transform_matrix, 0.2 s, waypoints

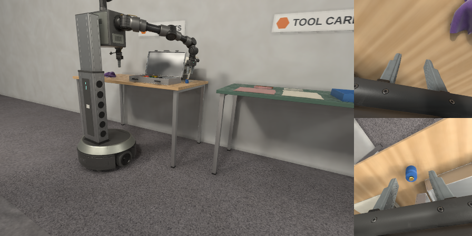R 564 -597 909, 1 14 -99, -99 11 0, 60. L 365 199 936, 0 0 -100, 75 66 0, 45. Base. Camera -1123 -1553 1007, 81 52 -28, 55 -83 4
right matrix: -0.107 -0.994 0.013 0.564 -0.985 0.108 0.137 -0.597 -0.138 0.002 -0.990 0.909; gripper: 0.060
left matrix: -0.658 0.753 -0.003 0.365 0.753 0.658 -0.002 0.199 0.000 -0.004 -1.000 0.936; gripper: 0.045
base: 0.000 0.000 0.000

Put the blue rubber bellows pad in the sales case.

right matrix: -0.105 -0.994 0.025 0.570 -0.974 0.108 0.198 -0.574 -0.200 -0.004 -0.980 0.893
left matrix: -0.658 0.753 0.003 0.364 0.753 0.658 0.000 0.199 -0.002 0.002 -1.000 0.936
base: 0.000 0.000 0.001
